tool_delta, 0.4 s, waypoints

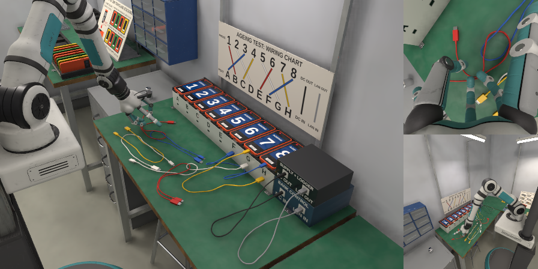R -242 810 1301, 46 87 20, -79 50 -35, 26, tips 0 -21 147, 112 -36 130, 12 17 147, -13 17 147, -113 -37 129. Base. Camera 861, -1 57 82, 100 1 0

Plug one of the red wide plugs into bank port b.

R500494502501502501502t500500500i502500498m500501500r500501500l500500500 B500500500
